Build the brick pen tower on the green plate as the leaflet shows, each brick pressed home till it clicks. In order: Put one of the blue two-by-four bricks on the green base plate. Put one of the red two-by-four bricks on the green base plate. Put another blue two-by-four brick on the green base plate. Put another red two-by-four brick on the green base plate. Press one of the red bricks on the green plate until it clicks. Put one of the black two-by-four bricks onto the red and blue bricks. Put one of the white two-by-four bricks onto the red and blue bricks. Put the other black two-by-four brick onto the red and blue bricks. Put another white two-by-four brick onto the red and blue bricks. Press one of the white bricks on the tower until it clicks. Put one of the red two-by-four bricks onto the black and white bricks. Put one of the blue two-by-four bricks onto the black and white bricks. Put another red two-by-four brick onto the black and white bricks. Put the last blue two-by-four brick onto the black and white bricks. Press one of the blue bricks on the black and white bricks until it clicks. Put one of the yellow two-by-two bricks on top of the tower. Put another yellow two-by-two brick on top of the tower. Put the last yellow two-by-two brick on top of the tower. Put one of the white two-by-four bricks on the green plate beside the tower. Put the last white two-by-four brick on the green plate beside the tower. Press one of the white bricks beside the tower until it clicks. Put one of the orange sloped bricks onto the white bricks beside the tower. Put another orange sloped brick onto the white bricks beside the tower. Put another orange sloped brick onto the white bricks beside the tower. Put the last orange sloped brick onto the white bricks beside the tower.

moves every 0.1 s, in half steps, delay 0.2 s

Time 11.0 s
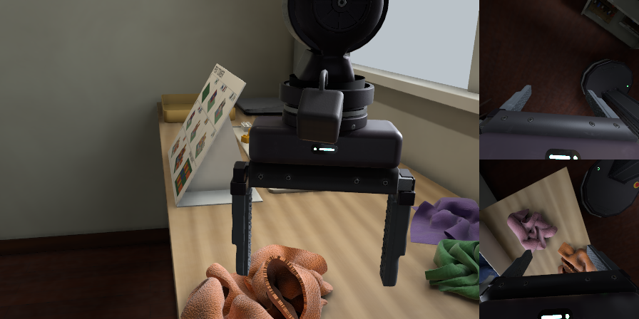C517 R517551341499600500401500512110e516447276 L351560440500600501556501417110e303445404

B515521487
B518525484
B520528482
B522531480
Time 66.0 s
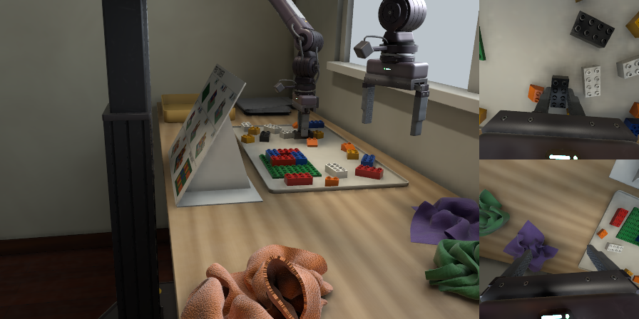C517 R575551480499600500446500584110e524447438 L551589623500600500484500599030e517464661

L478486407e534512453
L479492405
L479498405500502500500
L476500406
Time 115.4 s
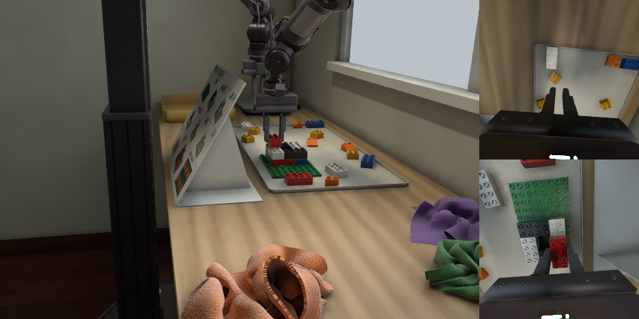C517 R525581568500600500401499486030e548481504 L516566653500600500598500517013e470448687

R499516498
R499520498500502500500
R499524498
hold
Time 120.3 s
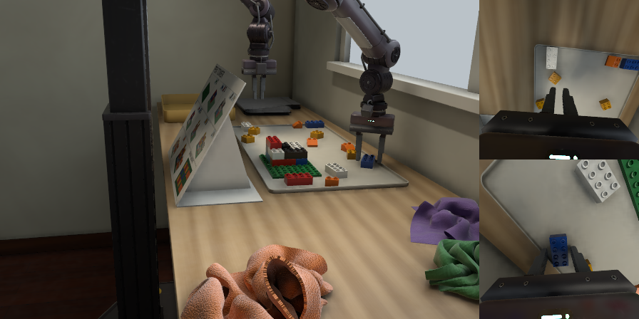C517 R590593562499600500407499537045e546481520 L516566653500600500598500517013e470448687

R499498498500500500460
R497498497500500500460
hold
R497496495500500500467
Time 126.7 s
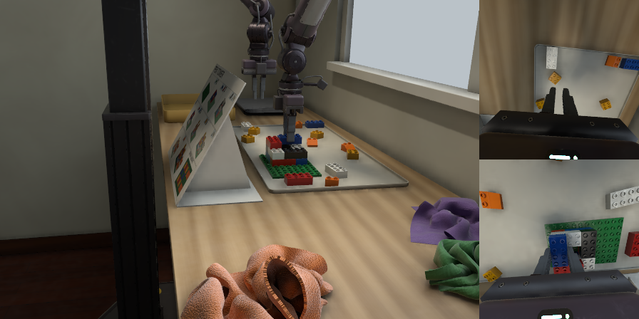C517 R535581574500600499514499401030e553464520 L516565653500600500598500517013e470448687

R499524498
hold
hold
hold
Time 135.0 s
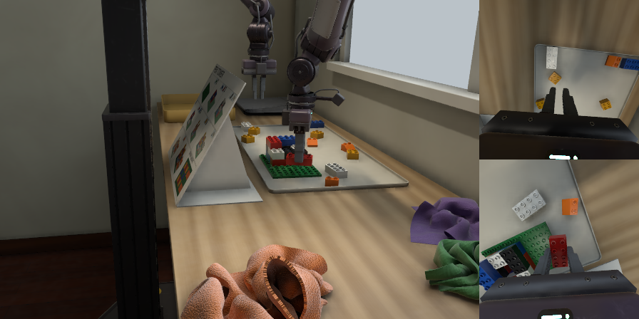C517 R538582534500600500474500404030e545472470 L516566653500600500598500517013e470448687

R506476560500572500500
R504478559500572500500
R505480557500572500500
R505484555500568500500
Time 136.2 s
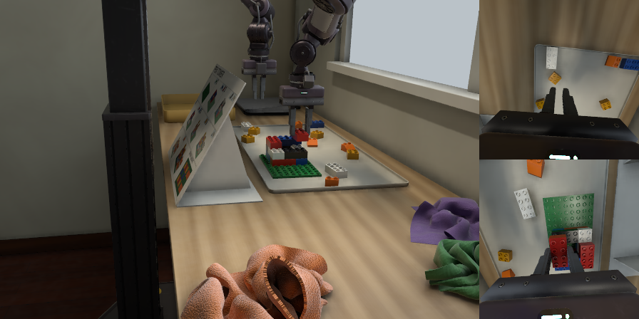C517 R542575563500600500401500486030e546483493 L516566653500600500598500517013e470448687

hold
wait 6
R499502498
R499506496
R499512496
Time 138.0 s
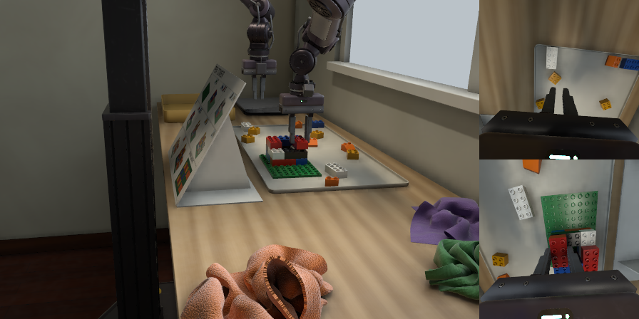C517 R542580563500600500401499486030e545485493 L516566653500600500598500517013e470448687

R499514498
R499520498
R499522498
hold
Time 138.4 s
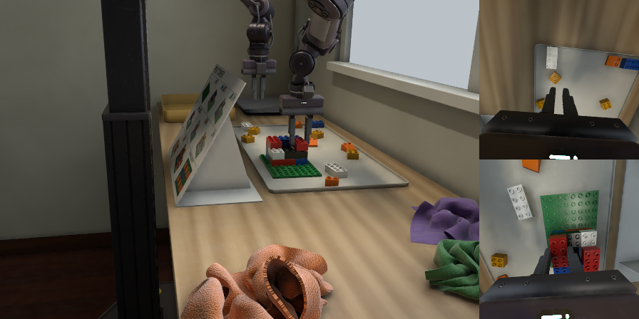C517 R542581563500600500401500486030e545485494 L516565653500600500598500517013e470448687

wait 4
R499508498
R499502498500500500510
R499500498
hold
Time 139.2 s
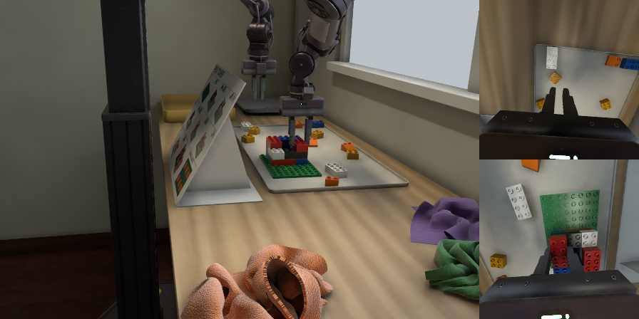C517 R542582563500600500401500486030e545486494 L516566653500600500598500517013e471448687

hold
hold
hold
R499486498 L501500498500492500532
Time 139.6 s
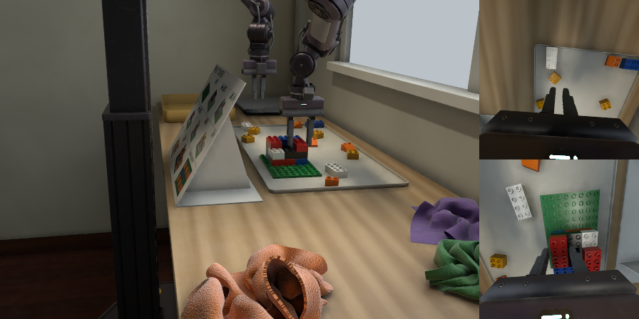C517 R542582563500600500401500486040e545486494 L516566653500600500598501517013e470448687

R499472496 L506502502500480500500
R503458482 L513504506500460500500
R507450460 L519508507500444500500
R514456433 L523508508500434500500e526504497
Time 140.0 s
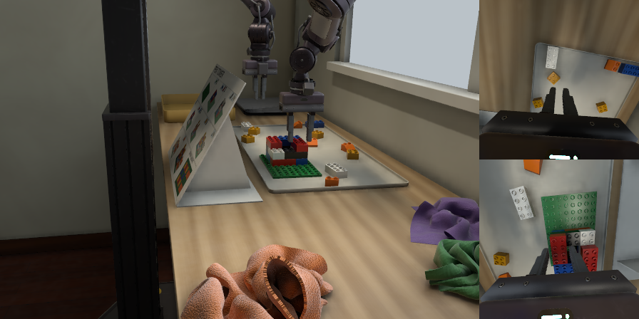C517 R542578562500600500401500486040e545485493 L518566653500600500596500529013e471448687

R518468412 L526508511501426498500e528502495
R519480402 L528508510501424498500
R520488400e480464414 L526508511500424500500
R520492400 L525510513500424500500
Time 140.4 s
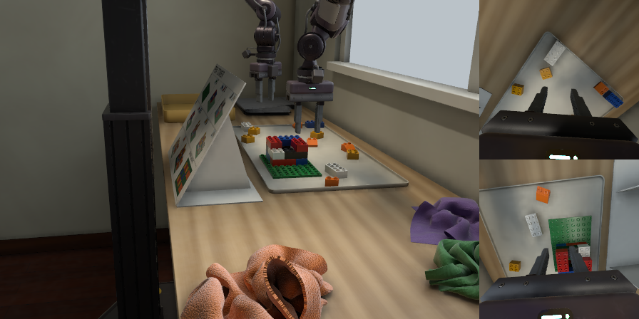C517 R545569547500600500401500486040e546479479 L523568656500600500568500573045e475449686

R521494402 L523510513500424500500
R521494402 L526510511500424500500
R520494400 L526508511500426500500
R520494398 L526508511502426501500
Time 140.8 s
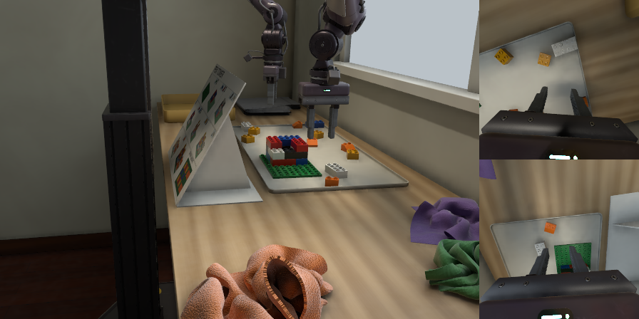C517 R550568524500600500401500486040e539471459 L529571659500600499516501599045e479451685

R520494400 L526510511502424501500
R521494402 L526510511500424500500
R520494406 L525510513501424498500
R516496419 L527510514501424498500
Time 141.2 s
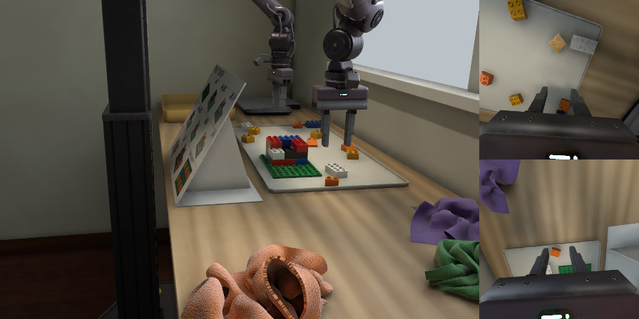C517 R555566502500600500401500486040e528463444 L536573662499600500459500591045e483454684

R512496435 L525510513500424500500e524512490
R508496455 L525508513500424500500e526512489
R506498472 L527508514500424500500e522516489
R501500488 L525510513500426500500e520518489
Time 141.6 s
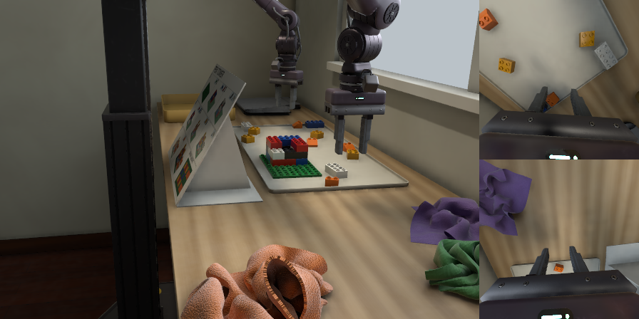C517 R559565485500600500401500486040e519457437 L542576665500600500415500553045e487457682

L525510513501426498500
L525510513500424500500
L525510513500424500500
L525508513500424500500
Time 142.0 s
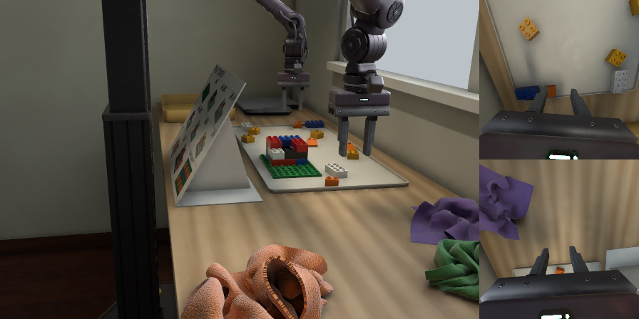C517 R559565483500600500401500486040e518456436 L547578667500600500400500504045e491461680

L525510513500424500500
L525510513502424501500
L526508511502426501500
L525508513500426500500
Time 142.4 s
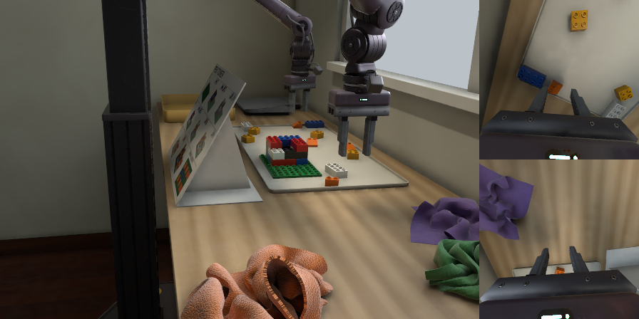C517 R559566483500600500401500486040e518456436 L554581671500600500419500442045e494466677

L525510513501424498500e525518478
L523510513501424498500
L525508513500428500500
L520508510500438500500
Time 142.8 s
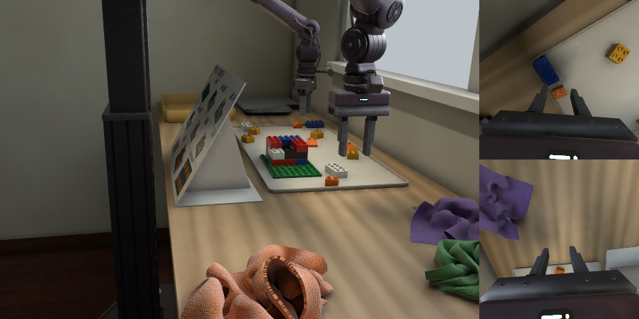C517 R559565483500600500401500486040e518456436 L560583674500600500465500406045e499470673

R498498499 L517506507500450500500
L510502507500464500500
L505500504501478498500
hold
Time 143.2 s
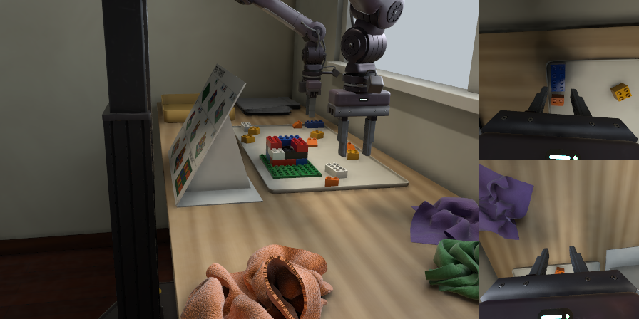C517 R559565483500600500401499486040e518456436 L565585676500600500509500400045e503475668

L498498499500498500500
hold
L498498499
hold
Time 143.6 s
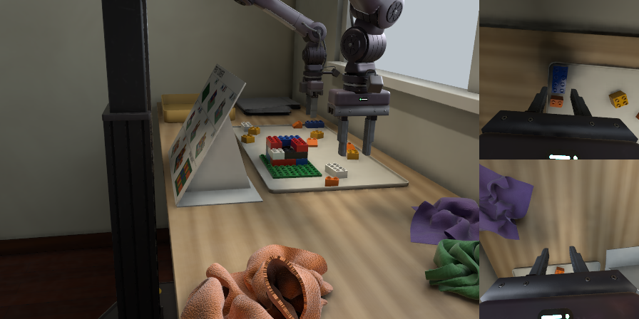C517 R559565483500600500401500486040e518456436 L566585676500600500516500401045e504475667

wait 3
R498500501 L496498501
R497500503
hold
L498498499
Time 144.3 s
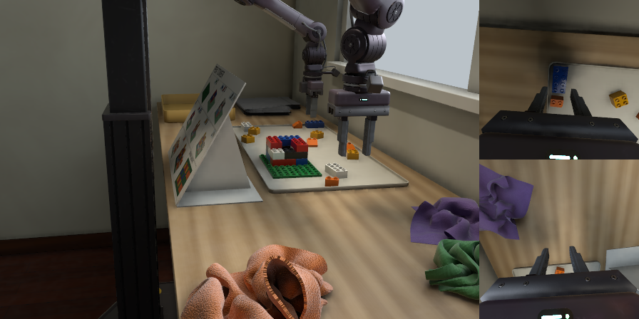C517 R559566483500600500401500486040e518456436 L566585677500600500515500401045e504475667

hold
L498500499
L498508499
L498516499
L498524499
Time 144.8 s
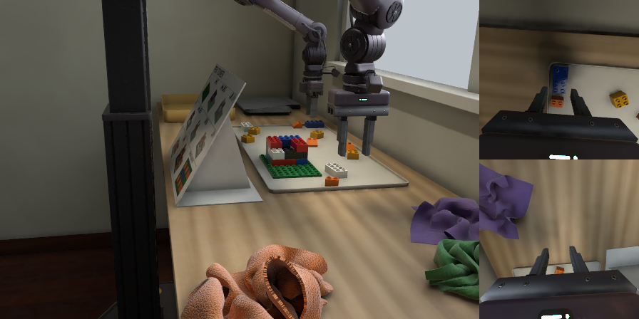C517 R559566484500600500401500486040e518456436 L566585677500600500515500401045e504475667

L499528498
L496524499
L498516499
L498506499
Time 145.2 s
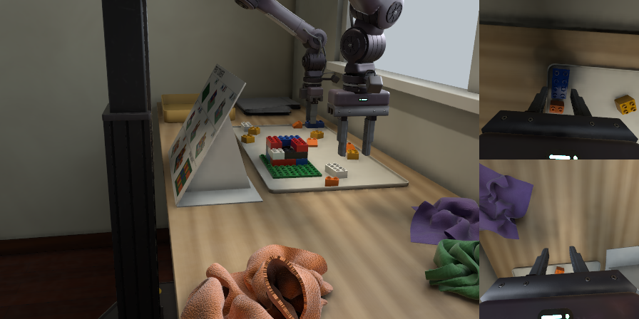C517 R559566484500600500401500486040e518456436 L566591677500600500515500401045e506478663

L496500499
hold
L496498499500500500460
L496498499500500500460
L498498499500500500460
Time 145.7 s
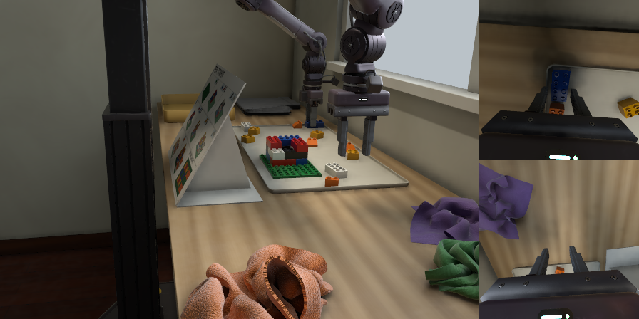C517 R559566483500600500401500486040e518456436 L566593677500600500515500401045e508480661

L498498499500500500460
L496498499500500500469
hold
hold
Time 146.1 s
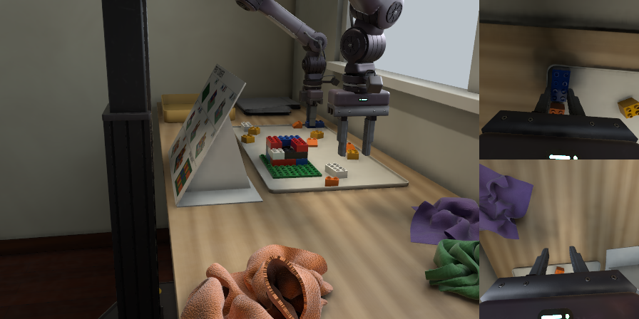C517 R559566483500600500401500486040e518456436 L566593677500600500515500401030e508480661

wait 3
L495486495500504500500
L494472484500510500500
R498498499 L488462461501530498500
L480460436500550500500
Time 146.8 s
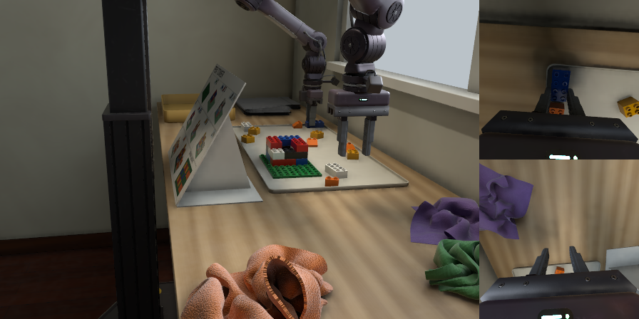C517 R559566483500600500401500486040e518456436 L566592676500600500514500401030e507479662

L474466416500564500500e484474527
L473472403500572500500e493476517
L472480399500574500500
L472484399499576502500
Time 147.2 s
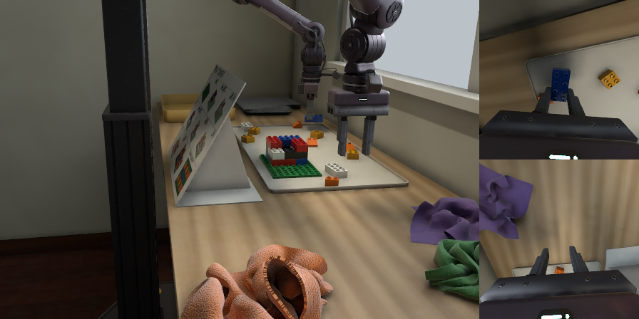C517 R559565484500600500401500486040e518456436 L562584664500600500479500402030e500473670

L470486398499576502500
L472486399500576500500
L472486399500576500500
L472486399498576499500e533498478
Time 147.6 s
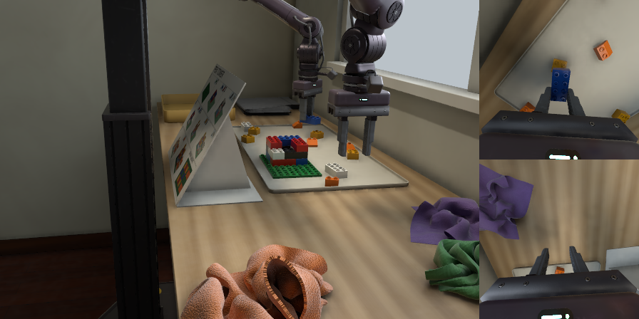C517 R559566483500600500401500486040e518456436 L556581641500600500428500430030e501471671

L472486401498576499500e539498473
L472486401500576500500e543502466
L472486401500574500500
L472486401500574500500
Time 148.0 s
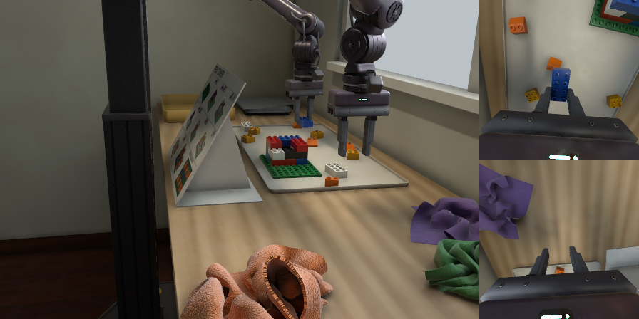C517 R559566483500600500401500486040e518456436 L550578618500600500402500483030e507471667

L472486401500576500500
L471486403500576500500
L472486401500576500500
L472488401500574500500e549498422
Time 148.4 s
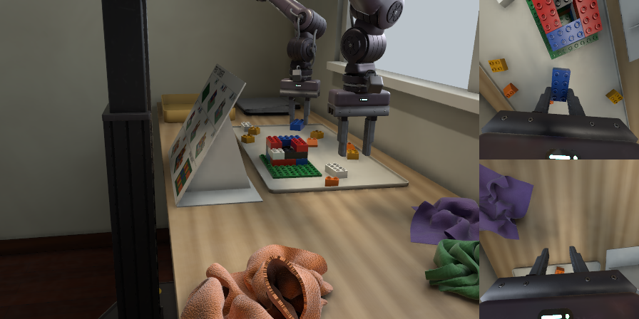C517 R559566483500600500401500486040e518456436 L544575596500600500409500541030e517472657

L471490403500574500500e546496417
L472494405500572500500
L475500418500562500500
L479506434498550499500
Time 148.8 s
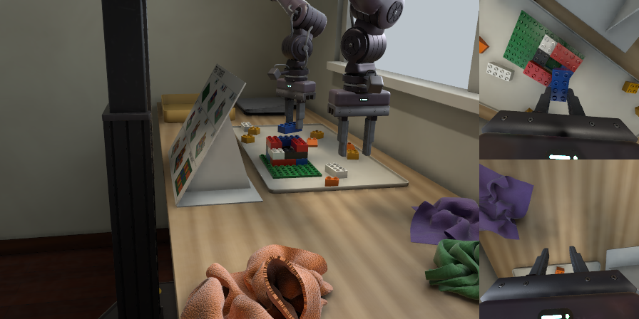C517 R559566483500600500401500486040e518456436 L538572573500600500447500585030e528472640

L486512461498532499500
L493514481500516500500
L495508495500506500500
hold
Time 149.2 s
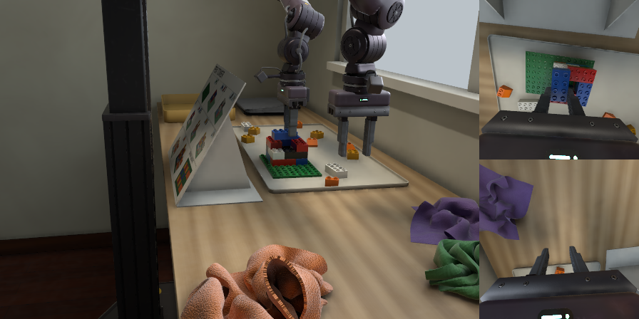C517 R559566483500600500401500486040e518456436 L534574558500600500483500599030e532473626

hold
hold
hold
hold
hold
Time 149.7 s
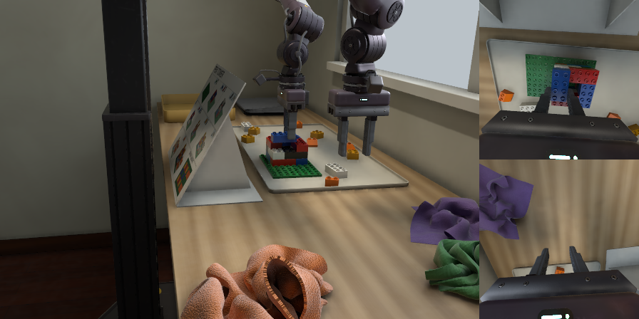C517 R559566483500600500401500486040e518456436 L534575557500600500486500599030e532474624

L499500504
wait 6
L496502499
L495506496
L494512498
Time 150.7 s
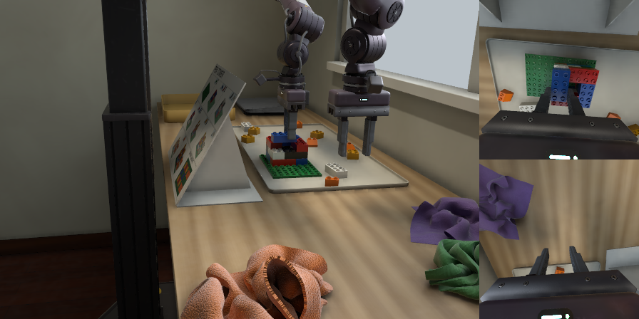C517 R559566483500600500401500486040e518456436 L534575558500600500485500599030e532474625

L498516501
L499516504
L499514504
L499510504
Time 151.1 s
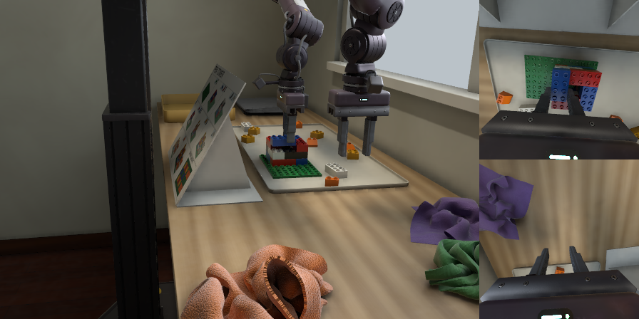C517 R559566483500600500401500486040e518456436 L534578557500600500485500599030e531475624

L499508504
L499508502
L498508499
L498510501
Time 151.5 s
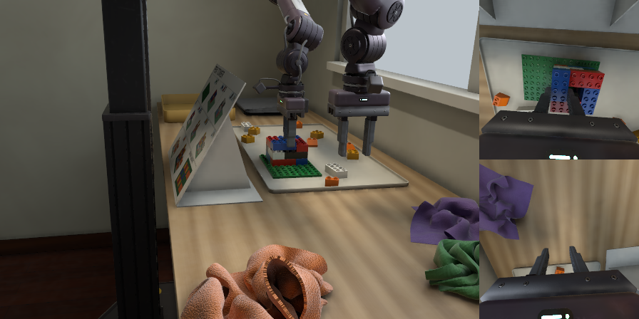C517 R559566483500600500401500486040e518456436 L534581558500600500485500599030e530477623

L498514501
L498518501
L498520501
L498518501
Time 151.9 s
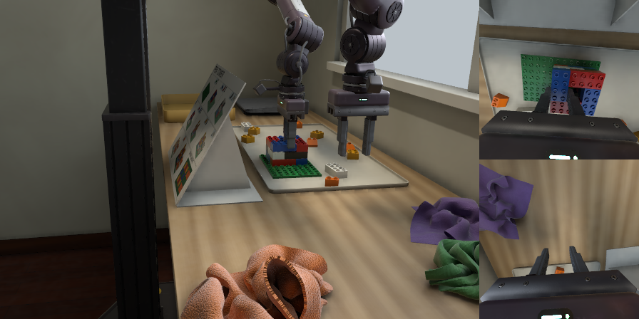C517 R559566483500600500401500486040e518456436 L534581558500600500486500599030e530477623

hold
hold
hold
hold
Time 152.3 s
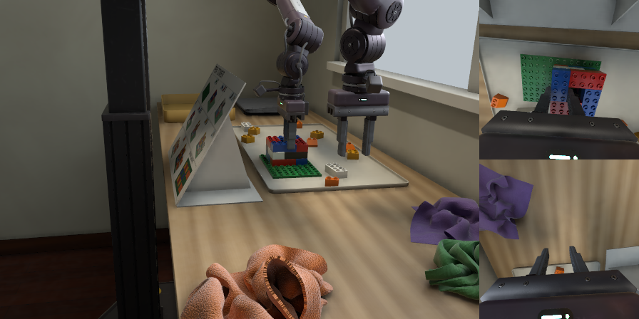C517 R559566483500600500401500486040e518456436 L534582558500600500486500599030e530477623

L498508501
L498500501500500500510
L498498501
hold
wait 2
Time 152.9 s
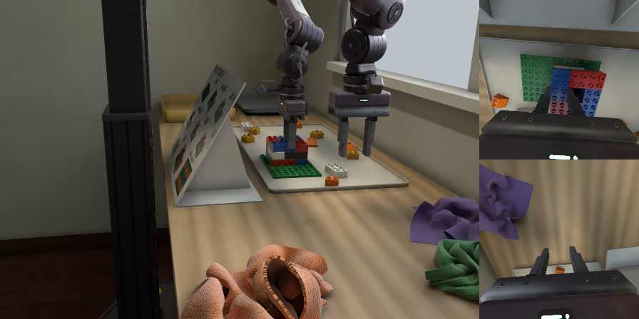C517 R560566483499600500401499486040e518456436 L534582558500600500486500599030e530477623

hold
hold
L499492502
L499482502
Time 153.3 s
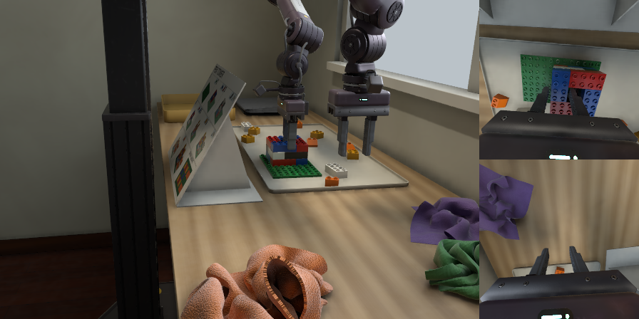C517 R559565483500600500401500486040e518456436 L534582558500600500486500599040e530477623

L498476501
L494476500
L482486499
L471496498
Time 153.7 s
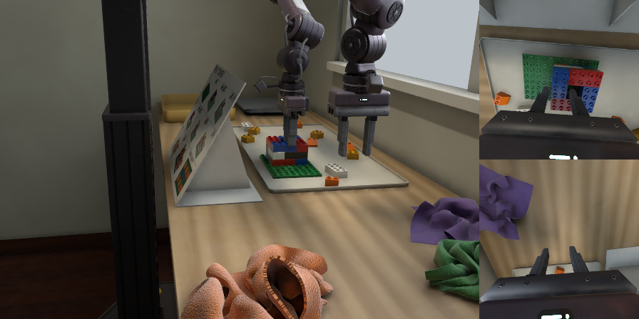C517 R559566483500600500401500486040e518456436 L534579558500600500486500599040e531476624

L477500500
hold
hold
L499500502498500499473
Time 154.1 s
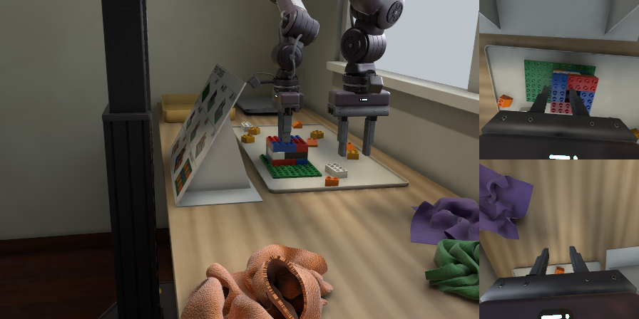C517 R559566483500600500401500486040e518456436 L530577557500600500486500599040e531476624

hold
L498498501
hold
hold
